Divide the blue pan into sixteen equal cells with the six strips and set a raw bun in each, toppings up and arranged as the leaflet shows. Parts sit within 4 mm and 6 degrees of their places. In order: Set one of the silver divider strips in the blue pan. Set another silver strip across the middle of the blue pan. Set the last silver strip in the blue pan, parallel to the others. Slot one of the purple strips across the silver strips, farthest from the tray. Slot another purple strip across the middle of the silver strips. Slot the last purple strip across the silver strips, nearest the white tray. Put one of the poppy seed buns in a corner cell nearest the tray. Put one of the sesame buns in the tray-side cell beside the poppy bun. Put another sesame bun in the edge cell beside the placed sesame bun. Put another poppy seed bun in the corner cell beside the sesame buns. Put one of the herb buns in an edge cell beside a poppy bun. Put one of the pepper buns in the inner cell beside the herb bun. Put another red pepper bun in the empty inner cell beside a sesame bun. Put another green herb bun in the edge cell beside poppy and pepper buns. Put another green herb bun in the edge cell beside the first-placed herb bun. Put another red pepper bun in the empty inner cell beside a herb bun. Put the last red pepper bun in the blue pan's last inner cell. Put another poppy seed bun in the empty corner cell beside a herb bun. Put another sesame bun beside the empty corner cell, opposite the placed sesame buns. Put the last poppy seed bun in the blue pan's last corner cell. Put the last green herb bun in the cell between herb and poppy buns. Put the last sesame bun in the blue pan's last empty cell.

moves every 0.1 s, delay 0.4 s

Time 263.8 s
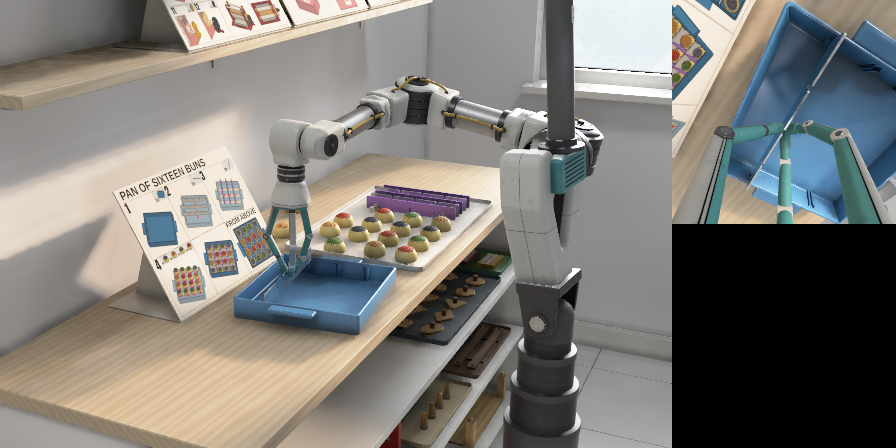C519 R472692724497600495594502465000t500494700i504505699m495505700e544611788

Rt500499500i501500500m499500500
Rt500499500i501501500m499501500
Rt500498500i501501500m498501500
R500500499t500498500i502501500m498501500
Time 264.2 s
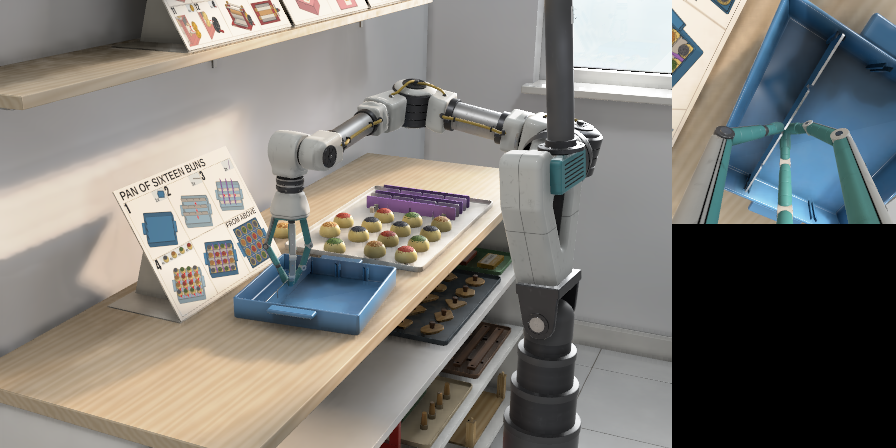C519 R472697724498600497594501465000t500494700i504505699m495505700e543612786

Rt500495500i505502500m494502500
Rt500495500i506502500
Ri505501500
hold
Rm500499500
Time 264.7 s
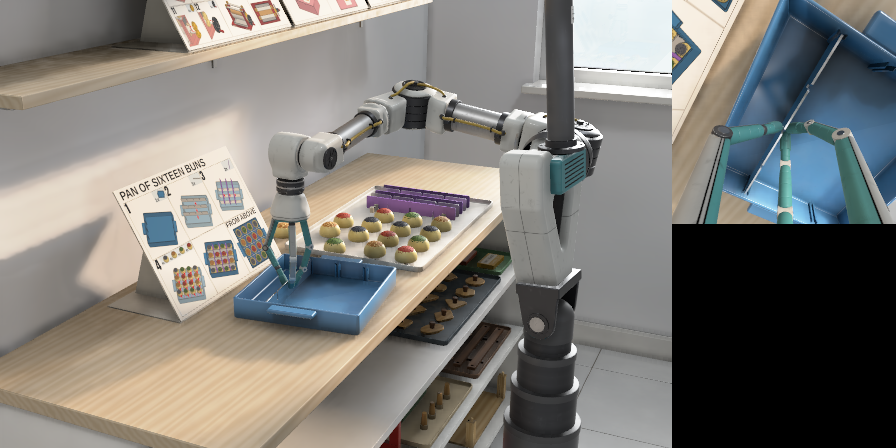C519 R472698724497600497594501465005t500491700i506506700m493506700e543613786

Rm500499499
hold
Ri500499500
hold
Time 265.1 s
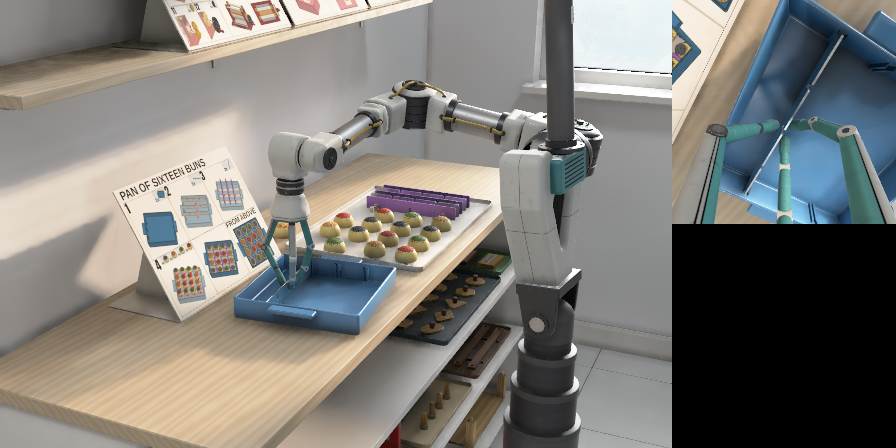C519 R472698724497600497594501465016t500486700i512508700m488507700e543613786

hold
R500493499t500499500i501501500m499500500
R501485499i501501500
R503475503501502500500
R507470510501504500500
R514474524501508499500e516483520
R521483538500513499500e525487534
R527492551500517499500e531491542
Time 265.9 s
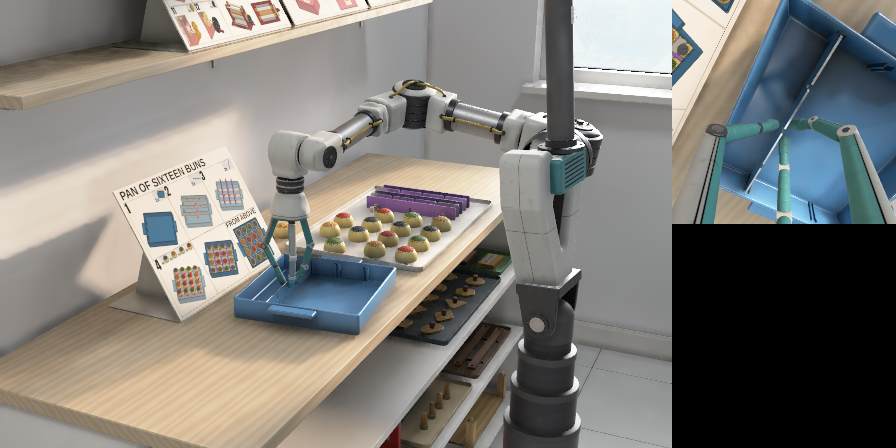C519 R472696724497600497594501465017t500485700i513508700m487507699e543613786

R532497558500519499500e537495547
R534499561500520499500e542495548
R535499562500521499500e544498546
R535500563500521498500
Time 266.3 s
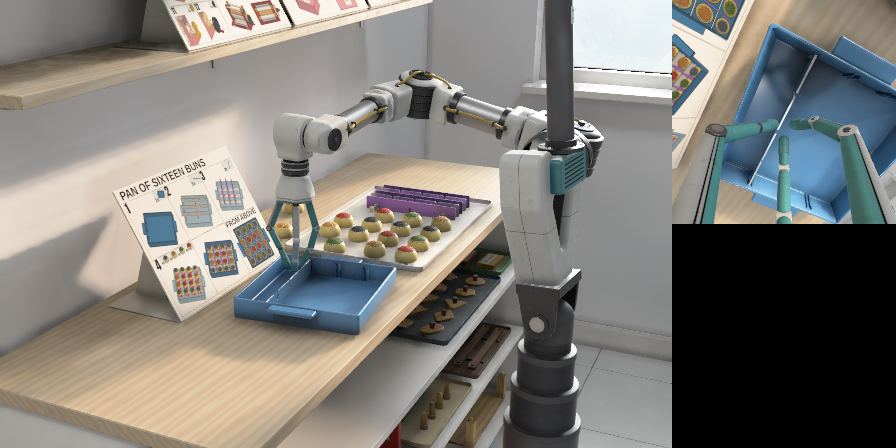C519 R475688730497600498591502458018t500485700i513508700m487507699e547607792

R534500563500521498500e547500540
R534500562500521498500
R534500562500521499500
R534499562501521499500e550501531
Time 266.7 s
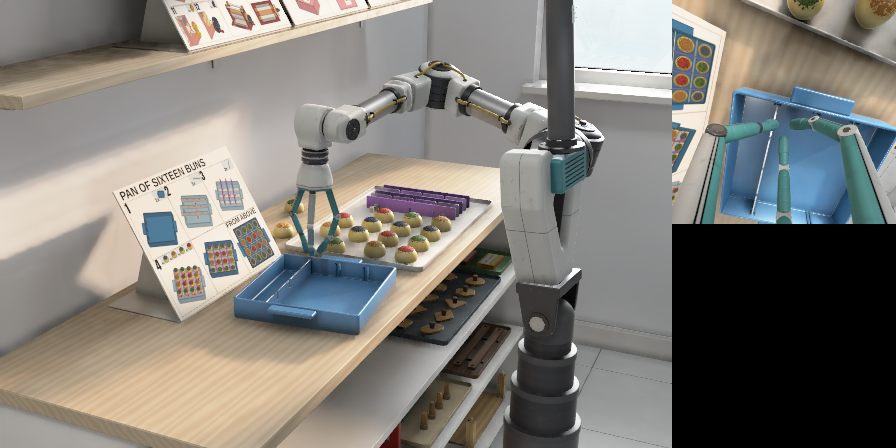C519 R486688750497600498579501439018t500485700i513508700m487507699e560605807

R534499562501521499500e551500527
R534499562501520499500e551501524
R535499562500520499500e551504522
R535499562500520499500
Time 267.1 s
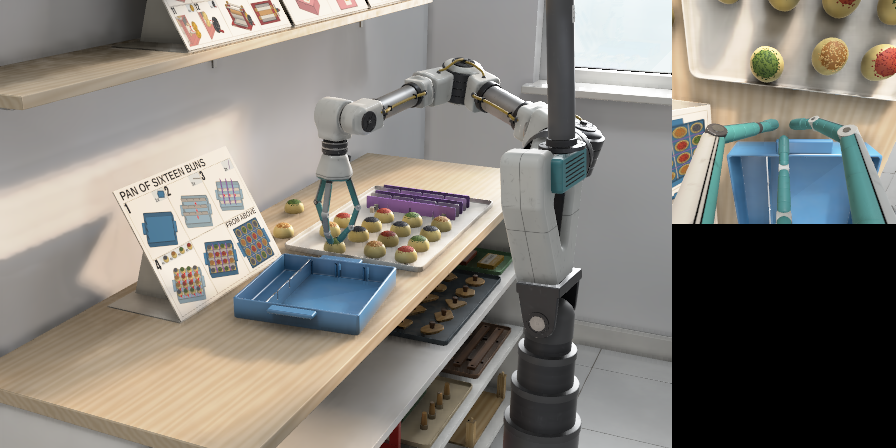C519 R497688771498600498563499422018t500485700i513508700m487507699e576606820

R535500562500521499500
R534499562501521499500
R534499563501521498500e546508511
R534499563501521499500e542505508
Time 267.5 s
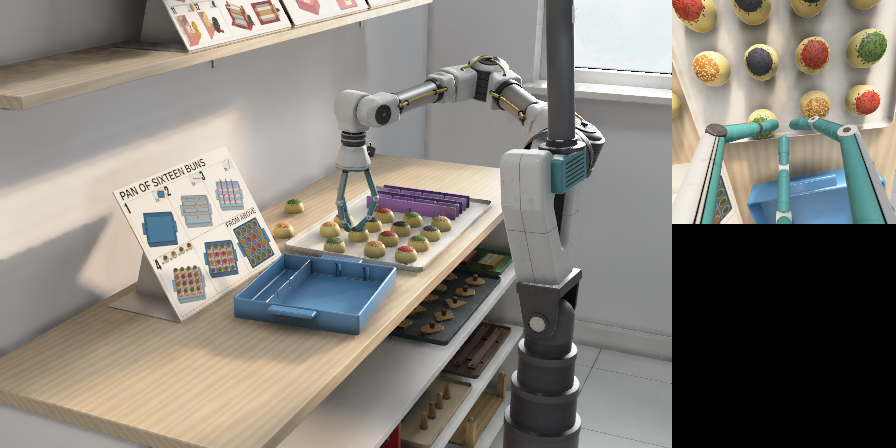C519 R507688789498600498546499411018t500485700i513508700m487507699e594606829

R534499563501521499500
R535499562501521499500
R535499562501521499500
R534499562501521499500e532510503
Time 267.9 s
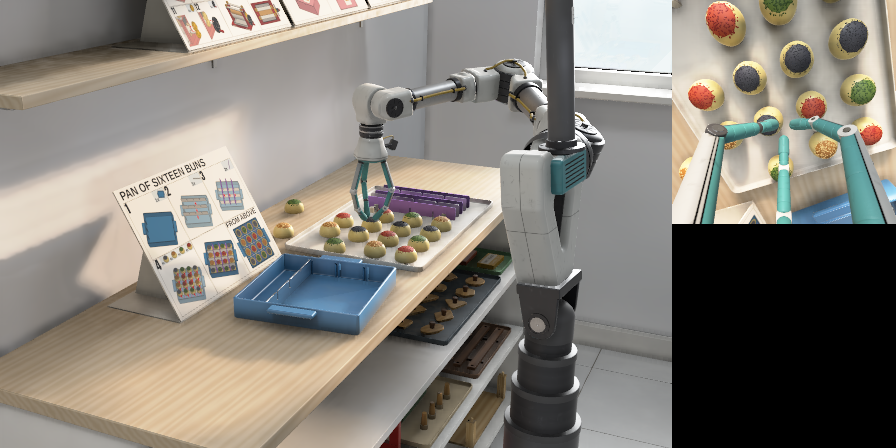C519 R519688812498600498521499402018t500485700i513508700m487507699e610609834

R534499562501521499500e530508501
R534499562501521499500e526505500
R534500562501520499500
R533500558501519499500
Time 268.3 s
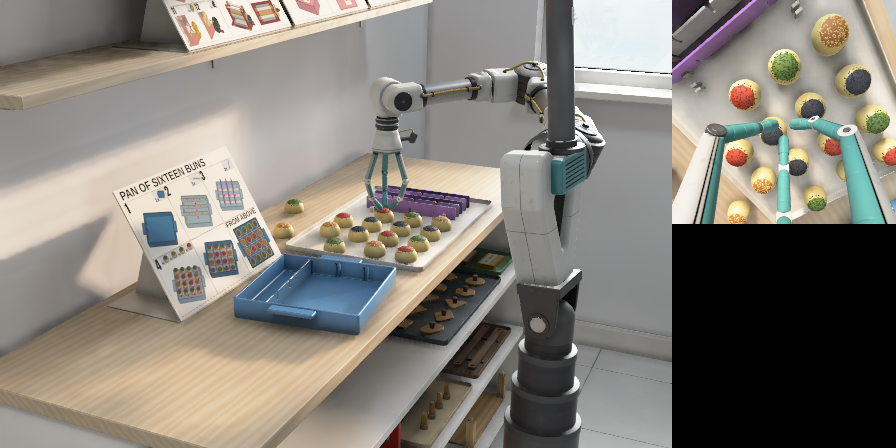C519 R531689833499600499497499400018t500485700i513508700m487507699e623611836

R529499552501517500500
R523499540501514500500
R516498528501510500500
hold
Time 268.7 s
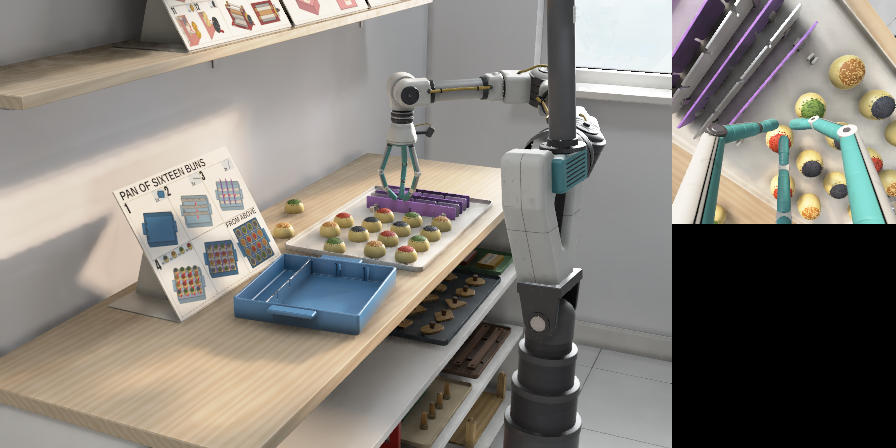C519 R542689854500600499474499404018t500485700i513508700m487507699e632613836

R504498506
hold
hold
hold
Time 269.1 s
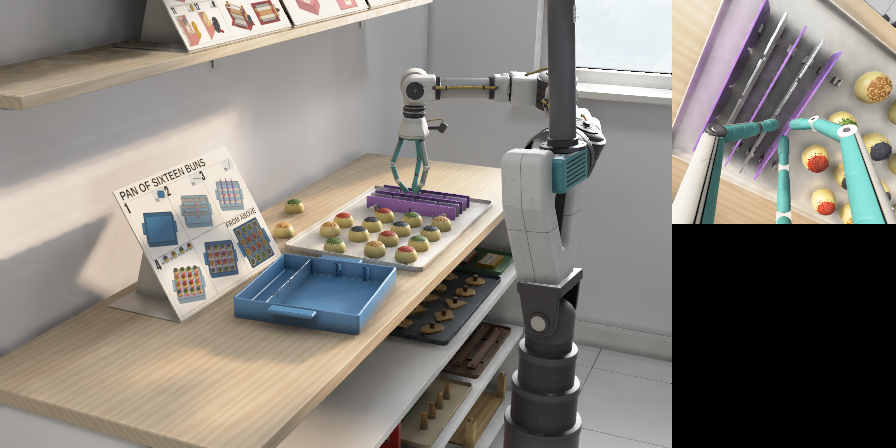C519 R550689869500600499458499409018t500485700i513508700m487507699e637615836

R500503498
R500508498
R500516498
R500520498t500504500i497498500m502499500
R500520498t500506500i496497500m504498500e498503501
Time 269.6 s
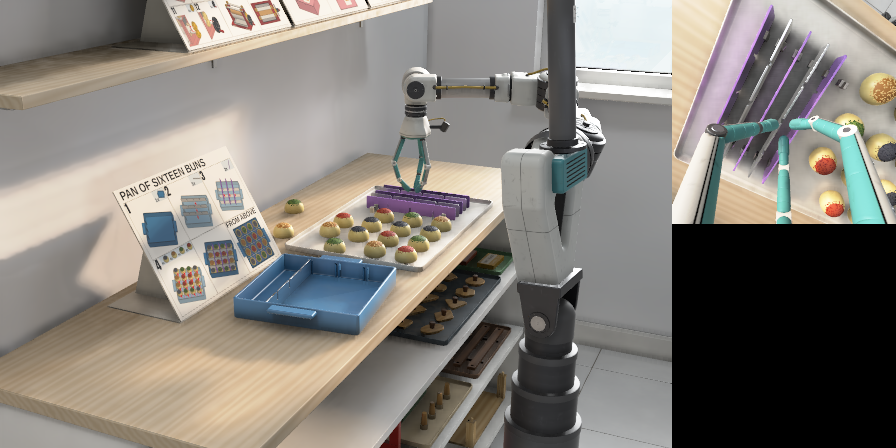C519 R551689871500600500456500410018t500485700i513508700m487507699e637615836

R501516499t500506500i496497500e497504501
R500509499t500506500i495497500m504498500e499500500
Rt500506500i495498500m504498500e499501500
Rt500501499i495497500m504498500
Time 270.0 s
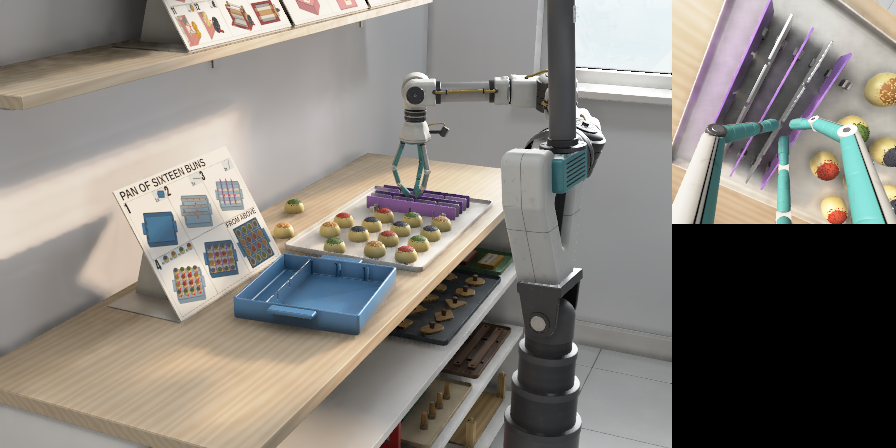C519 R551693871500600500456500410017t500486700i513508700m487507699e637617836

Ri501500500m504497500
Rm504497500
Rt500504499i497497498m501498499
R500495498t500508498i490494497m506495497
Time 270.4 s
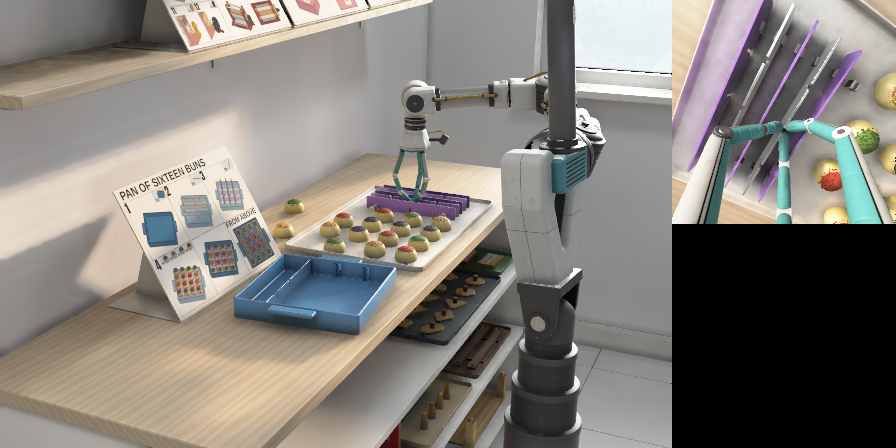C519 R551698871500600500456500410005t500492701i507505700m492505700e636617836

R500488498t500512496i485491494m511493494
R500476498i488492495m512492494
R500462497i489492495
R497459490500497500500i488492494m511493495
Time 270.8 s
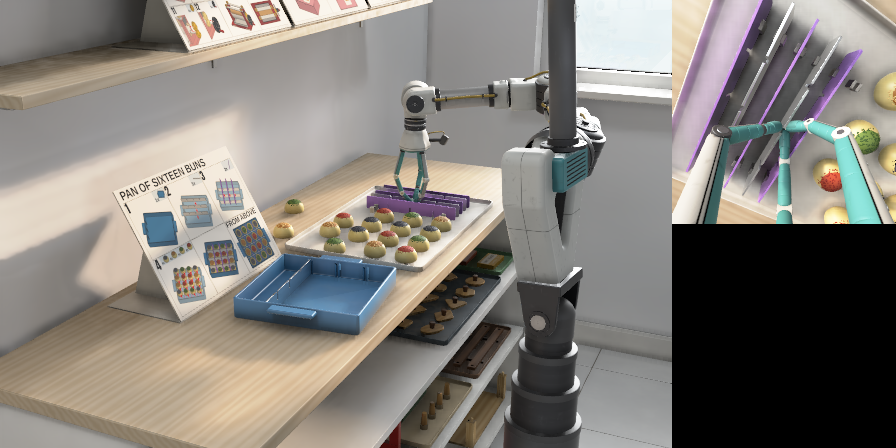C519 R551698871500600500456500410003t500491700i507505700m495504700e636617836

R492465478500494499500
R485476463500489499500
R480487448500484499500i488492495e492492499
R476494438500481500500
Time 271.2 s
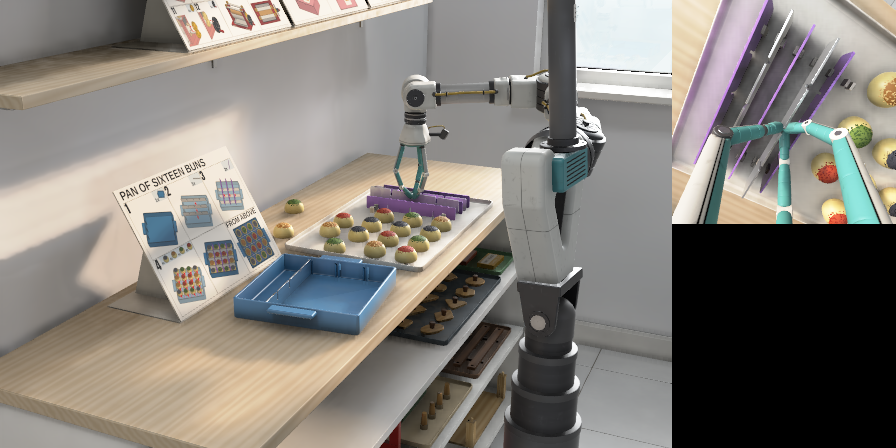C519 R551692871500600500456500410000t500492699i504504699m495504699e637616836

R474498432499479500500
R473499430499479500500
R472499430499478500500e478492499
R472499429499478501500
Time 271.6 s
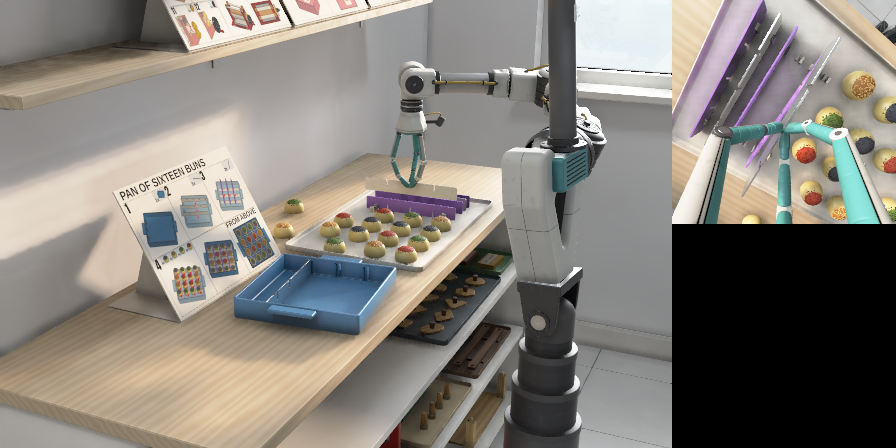C519 R547684862500600500465500406000t500492699i504504699m495504699e635613836

R473499429499478501500
R473498429499478501500
R473499429499478500500e464492496
R473500429499478500500e460491494
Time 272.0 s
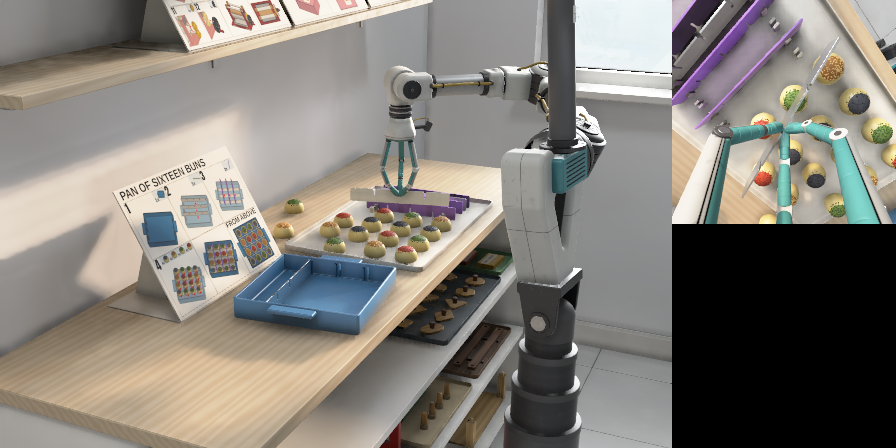C519 R539683843500600500485500401000t500492699i504504699m495504699e630611835

R472499430499478500500e458491492
R473500430498479501500e457492490
R473500430499478501500e453493487
R473499430499478501500e451493484
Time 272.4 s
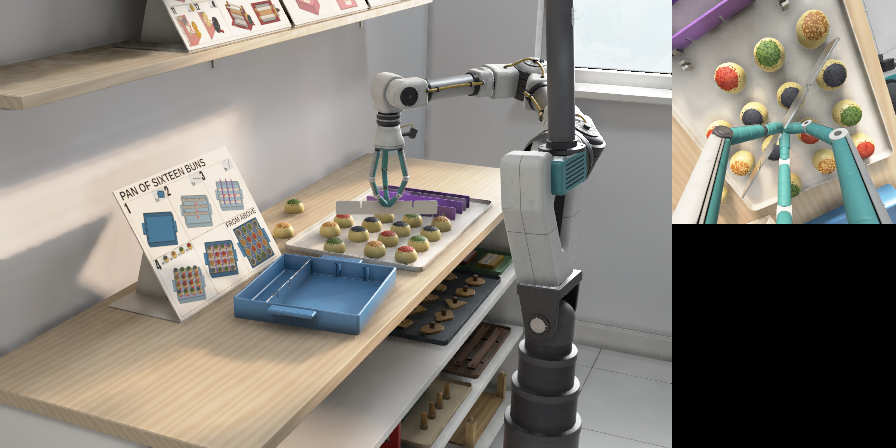C519 R529684817500600500513500401000t500492699i504504699m495504699e619608835

R473499429499478501500e451494482
R473499429499478501500
R472499430499479501500
R473499430499479501500e447499472
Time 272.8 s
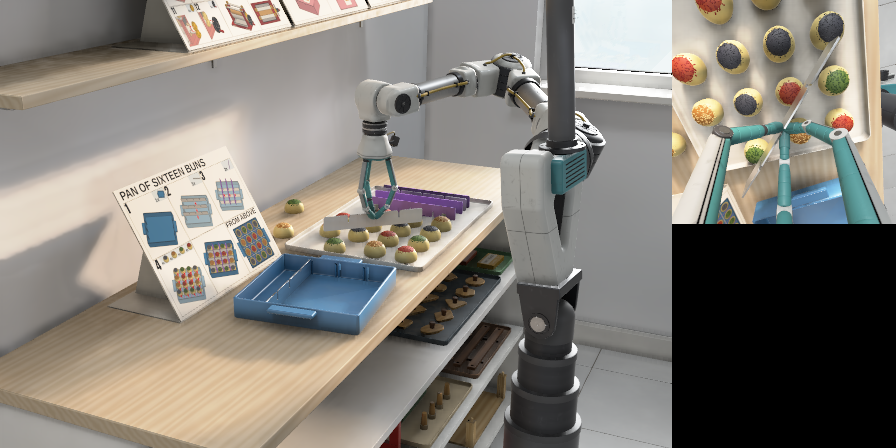C519 R519684795500600499537499407000t500492699i504504699m495504699e604604831

R473499430499479501500e449498469
R473499430499478501500e450499466
R472500429499478501500e449502462
R472499429499478501500e451505460
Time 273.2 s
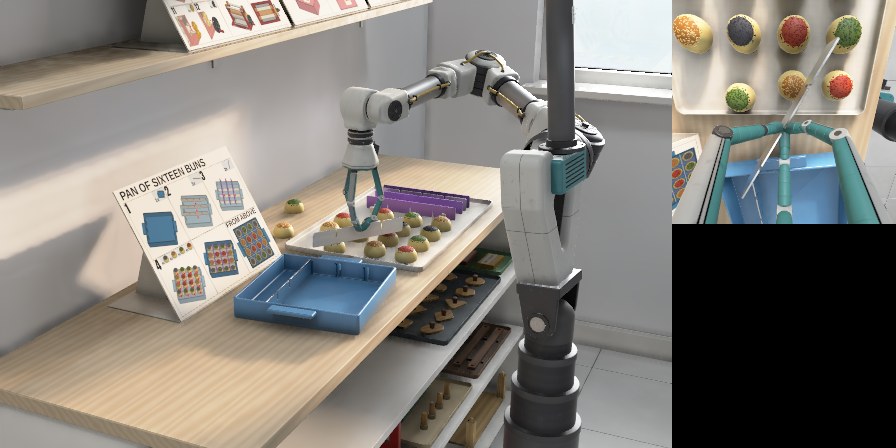C519 R510684772500600498559499419000t500493699i504504699m495504699e586602824

R473500429499478501500e452505458
R474499432499479502500e458506456
R475500436499480502500e462505456
R479500447500484502500
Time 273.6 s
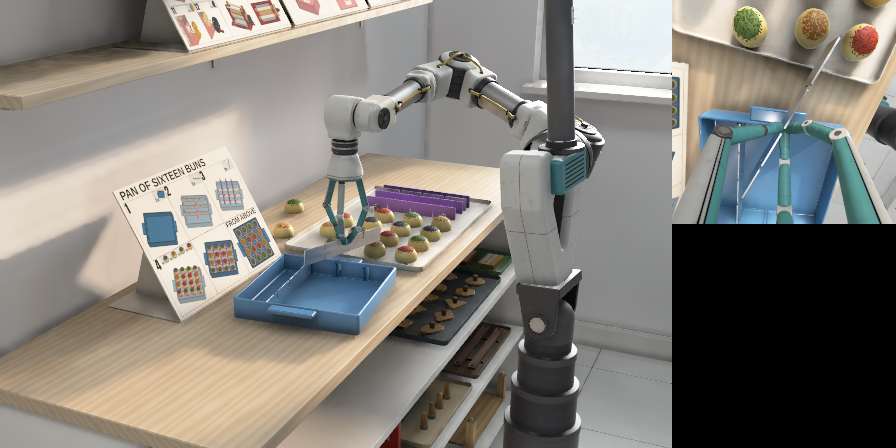C519 R501684750500600497577499436000t500493699i504504699m495504699e568601813

R485499460500488501500
R491498474500492501500
hold
hold
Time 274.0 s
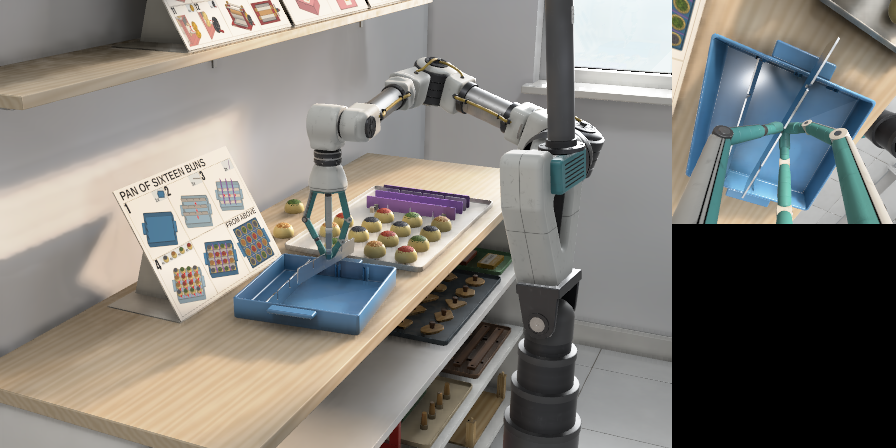C519 R493684730500600497589499453000t500492699i504504699m495504699e553602798

hold
hold
R500501499
R500504500501501499500
